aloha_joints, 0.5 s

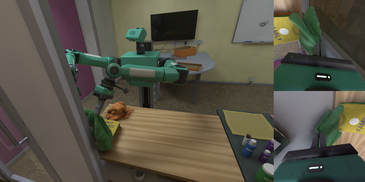R joints 119 34 -113 80 -74 53 -52, 780 -174 1085, 51 29 -81, -84 0 -54, 5. L joints 100 14 -80 71 -104 72 -35, 778 -27 1097, 54 -28 -79, 83 0 56, 2. Torso joints 541. Base. Camera 1183 315 1458, -83 -28 -48, -28 96 -7
[1.745, 0.248, -1.404, 1.247, -1.816, 1.253, -0.618, 0.02, 2.068, 0.595, -1.968, 1.388, -1.299, 0.933, -0.903, 0.04, 0.541, 0.000, 0.000, 0.000]

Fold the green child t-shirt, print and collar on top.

[1.731, 0.407, -1.379, 1.343, -1.754, 1.285, -0.690, 0.00, 2.078, 0.450, -1.979, 1.359, -1.283, 0.941, -0.789, 0.00, 0.542, 0.000, 0.000, 0.000]
